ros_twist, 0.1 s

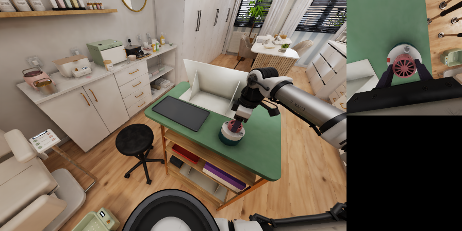R 594 -306 103, 0 0 -100, -79 61 0, 56. Base. Camera 252 -3 499, 72 -3 -69, -5 -100 0

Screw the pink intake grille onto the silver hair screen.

twist: {linear: {x: 0.000, y: 0.000, z: 0.000}, angular: {x: -0.02, y: 0.00, z: -1.11}}
gripper: {position: 0.046}
cmd_vel: {linear: {x: 0.000, y: 0.000}, angular: {z: 0.00}}
